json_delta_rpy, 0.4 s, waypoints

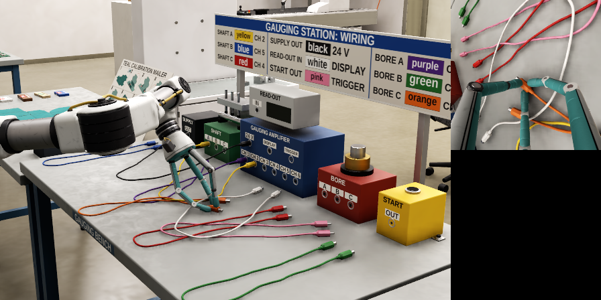R 652 -313 863, 32 -53 -79, -40 68 -61, 12, tips 0 -14 199, 10 4 199, -12 4 199. Base. Camera 98 -1699 1447, 38 88 -28, 92 -39 -1

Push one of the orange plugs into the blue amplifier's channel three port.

{"arm": {"position": {"x": 0.2, "y": -0.5, "z": 32.4}, "rotation": {"roll": 0.4, "pitch": 0.2, "yaw": 0.2}, "grip": 0.00, "thumb": {"thumb_x": 0.0, "thumb_y": 8.5, "thumb_z": -2.4}, "index": {"index_x": -13.2, "index_y": -6.6, "index_z": -4.4}, "middle": {"middle_x": 12.7, "middle_y": -4.7, "middle_z": -4.2}}, "base": {"forward": 0.1, "left": 0.2, "turn_left": 0.0}}
